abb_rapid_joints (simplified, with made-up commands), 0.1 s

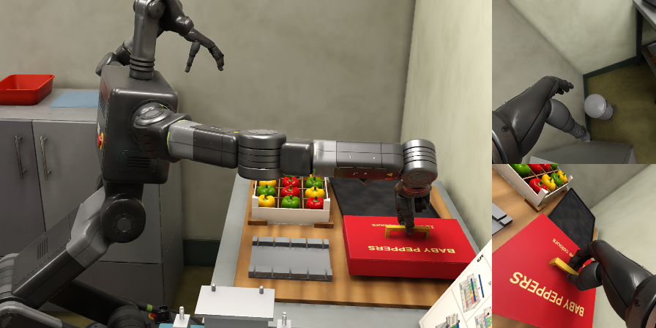R joints 114 63 -111 43 138 -82 -97, 550 -543 899, 17 -5 -98, 36 93 2, 8, tips 15 34 124, 24 56 126, 6 56 125, -9 40 62, -19 35 58. L joints -44 80 102 123 96 -99 24, 324 431 1051, 0 0 -100, -100 0 0, 96, tips 15 12 123, 21 -106 124, 4 -106 125, -13 -107 122, -28 -104 102. Torso joints 183. Base. Camera -146 -1572 1517, 28 89 -37, 96 -29 1
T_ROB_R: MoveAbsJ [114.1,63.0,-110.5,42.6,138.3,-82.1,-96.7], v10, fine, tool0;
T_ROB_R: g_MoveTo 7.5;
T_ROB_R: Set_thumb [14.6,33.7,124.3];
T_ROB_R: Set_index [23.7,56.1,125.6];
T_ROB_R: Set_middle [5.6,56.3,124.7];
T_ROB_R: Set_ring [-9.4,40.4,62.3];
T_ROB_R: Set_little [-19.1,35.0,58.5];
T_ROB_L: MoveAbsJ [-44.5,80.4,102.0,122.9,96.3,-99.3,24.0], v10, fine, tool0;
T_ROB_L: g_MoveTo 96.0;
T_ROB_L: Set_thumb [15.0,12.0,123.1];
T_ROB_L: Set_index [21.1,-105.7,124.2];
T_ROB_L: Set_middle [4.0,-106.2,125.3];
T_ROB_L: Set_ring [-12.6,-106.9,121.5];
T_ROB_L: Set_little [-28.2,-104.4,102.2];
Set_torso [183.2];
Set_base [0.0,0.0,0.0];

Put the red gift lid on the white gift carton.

T_ROB_R: MoveAbsJ [119.7,62.3,-109.0,42.0,134.8,-86.5,-91.8], v300, fine, tool0;
T_ROB_R: g_MoveTo 0.0;
T_ROB_R: Set_thumb [17.9,59.7,113.7];
T_ROB_R: Set_index [20.9,42.6,119.9];
T_ROB_R: Set_middle [5.2,45.4,119.2];
T_ROB_R: Set_ring [-9.5,40.5,61.9];
T_ROB_R: Set_little [-18.6,35.1,58.9];
Set_base [0.0,0.1,0.0];
